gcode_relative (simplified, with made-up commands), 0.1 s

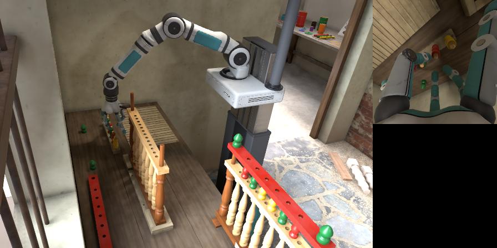R 672 -141 130, 1 0 -100, 100 1 1, 37, tips 0 -26 146, 112 -37 130, 16 22 146, -15 22 146, -113 -36 129. Base. Camera 890 1251 1004, -36 -77 -52, -92 38 7

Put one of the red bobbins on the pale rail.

G91 G1 X1.1 Y0.3 Z-8.2 A0.0 B0.0 C0.0 S37.3
